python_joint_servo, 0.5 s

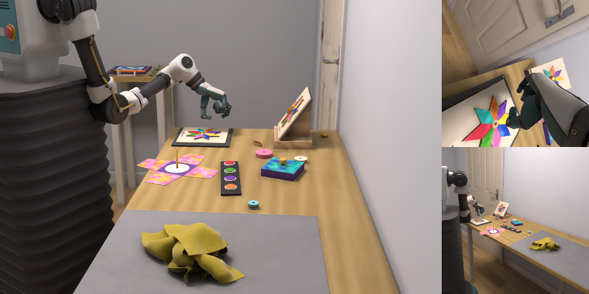R joints 11 1 96 -33 -82 23, 452 -342 53, -18 -29 -94, 85 -53 0, 22, tips 16 21 106, 17 73 108, 7 43 74, -10 40 66, -21 39 59. Torso joints 388. Base. Camera -924 -1400 568, 75 57 -33, 60 -80 -1
arm.servo_j([0.188, 0.023, 1.676, -0.569, -1.424, 0.401])
arm.gripper.move(0.022)
arm.move_thumb(0.016, 0.021, 0.106)
arm.move_index(0.017, 0.073, 0.108)
arm.move_middle(0.007, 0.043, 0.074)
arm.move_ring(-0.010, 0.040, 0.066)
arm.move_little(-0.021, 0.039, 0.059)
torso.move(0.388)
base.move(0.000, 0.000, 0.000)

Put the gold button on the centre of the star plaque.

arm.servo_j([0.189, 0.026, 1.674, -0.565, -1.424, 0.402])
arm.move_thumb(0.017, 0.021, 0.106)
arm.move_index(0.016, 0.073, 0.108)
arm.move_little(-0.021, 0.040, 0.059)
base.move(0.119, 0.078, -0.147)
